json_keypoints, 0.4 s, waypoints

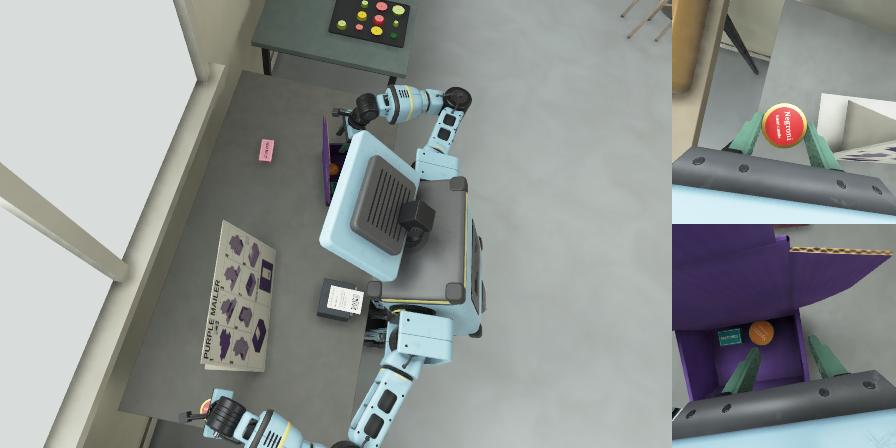R 335 -474 136, 33 9 -94, 27 -96 0, 67. L 564 497 182, 33 0 -94, 0 -100 0, 57. Base. Camera 345 439 1464, -3 -40 -92, -99 -14 9
{"right": {"points": [295.8, -485.3, 249.2, 323.7, -432.6, 136.4, 346.8, -516.0, 136.3]}, "left": {"points": [524.0, 497.1, 295.0, 563.7, 459.2, 181.7, 564.0, 535.7, 182.0]}, "base": [0.0, 0.0, 0.000]}

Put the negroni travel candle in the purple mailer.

{"right": {"points": [295.5, -485.8, 248.9, 323.5, -433.1, 136.2, 346.6, -516.5, 136.1]}, "left": {"points": [523.6, 496.9, 295.3, 563.3, 461.4, 181.9, 563.5, 533.3, 182.3]}, "base": [-14.8, -54.6, 0.038]}
